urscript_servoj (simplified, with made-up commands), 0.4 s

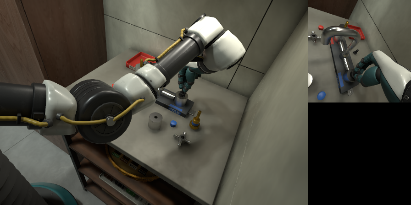R joints 53 35 56 54 -90 -54, 584 -463 100, 0 0 -100, 77 64 0, 4, tips 15 36 124, 23 55 125, 6 55 125, -10 43 56, -22 41 51. Torso joints 353. Base. Camera 73 -540 500, 68 23 -70, 43 -90 11
servoj([0.9228, 0.6140, 0.9769, 0.9439, -1.5718, -0.9415])
rq_move(245)
set_thumb([0.015, 0.036, 0.124])
set_index([0.023, 0.055, 0.125])
set_middle([0.006, 0.055, 0.125])
set_ring([-0.010, 0.043, 0.056])
set_little([-0.022, 0.041, 0.051])
set_torso([0.353])
set_base([0.000, 0.000, 0.0000])

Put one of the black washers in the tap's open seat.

servoj([0.9204, 0.6042, 0.9517, 0.9345, -1.5466, -0.9523])
rq_move(255)
set_thumb([0.015, 0.044, 0.122])
set_index([0.022, 0.051, 0.124])
set_middle([0.006, 0.051, 0.123])
set_little([-0.021, 0.041, 0.052])
set_base([0.000, 0.000, 0.0001])
